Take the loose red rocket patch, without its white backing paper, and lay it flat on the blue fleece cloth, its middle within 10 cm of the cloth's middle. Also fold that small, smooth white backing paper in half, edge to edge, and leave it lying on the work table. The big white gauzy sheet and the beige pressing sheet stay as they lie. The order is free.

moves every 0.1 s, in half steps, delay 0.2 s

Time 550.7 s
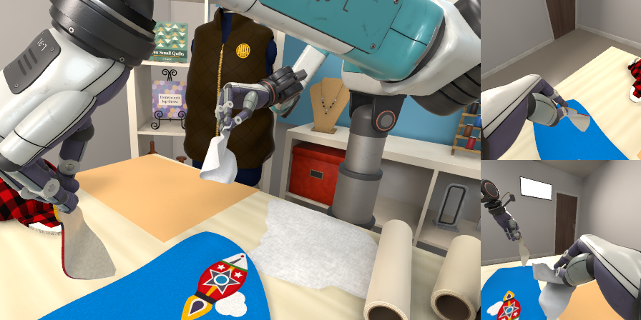C519 R498532388479566428411457487000t514546622i521552620m503550624r487548620l472550606e542533505 L462530304492591541578480559000t515454622i522445621m505458620r488452620l473450606e561497328

L493514477473506513500
L496518484471506514500
L498522490471508514500
L501526497473508513500
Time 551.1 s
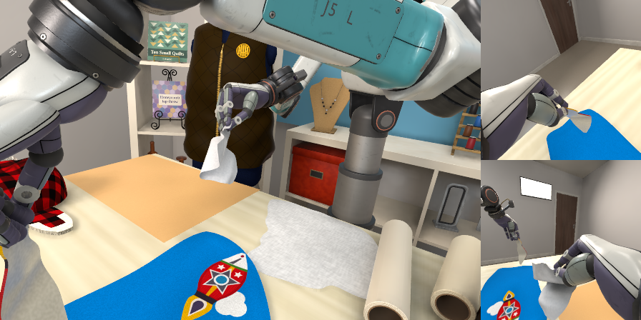C519 R498532388479566428411457487000t514546622i521552620m503550624r487548620l472550606e542533505 L458533295483597520583503556000t515454622i522445621m505458620r488452620l473450606e564499328

L506530504473506513500
L528546516477502518500
L551558529484500524500
L556546531489500522500
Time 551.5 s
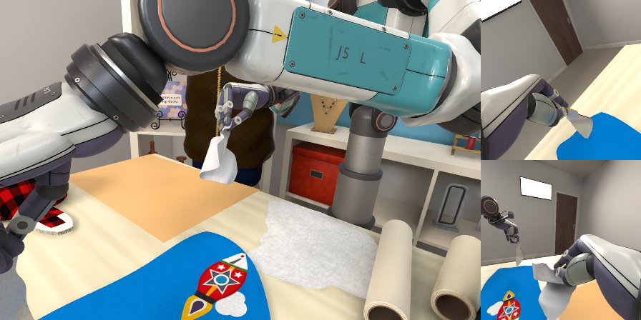C519 R498532388479566428411457487000t514546622i521552620m503550624r487548620l472550606e542533505 L459540295474597500584522549000t515454622i522445621m505458620r488452620l473450606e574506328

L550528527493502514500
L543520526496500510500
L544522527495500509500
L550532527497500508500
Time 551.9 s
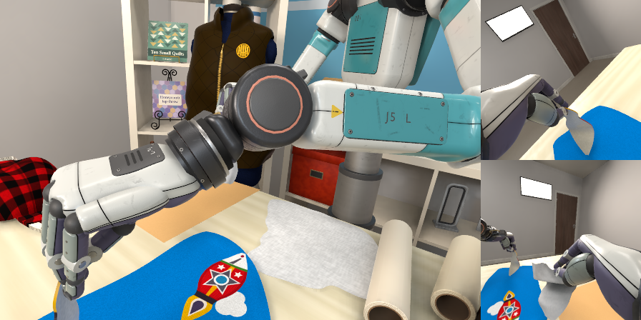C519 R498532388479566428411457487000t514546622i521552620m503550624r487548620l472550606e542533505 L470549301461592493580538546000t515454622i522445621m505458620r488452620l473450606e590514331

L555544529497500508500
L556554531496500506500
L551558529497500503500
L542560524497500503500
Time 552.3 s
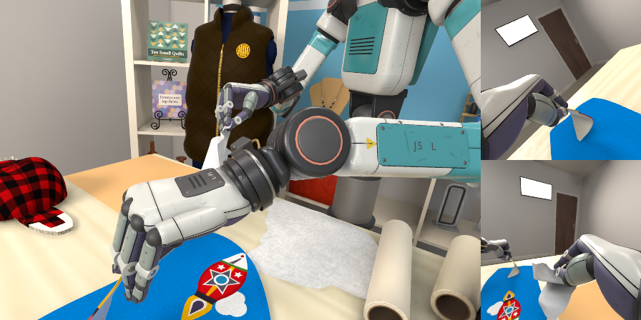C519 R498532388479566428411457487000t514546622i521552620m503550624r487548620l472550606e542533505 L481557307455589490578544545000t515454622i522445621m505458620r488452620l473450606e603522339

L537558522
L531554518499500503500
L522550512
L516546508
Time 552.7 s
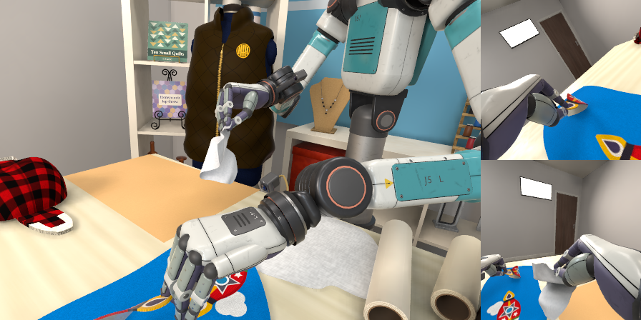C519 R498532388479566428411457487000t514546622i521552620m503550624r487548620l472550606e542533505 L490569312453588489577547544000t515454622i522445621m505458620r488452620l473450606e610528348

L512536508
L509530507
L505522502
L503512501
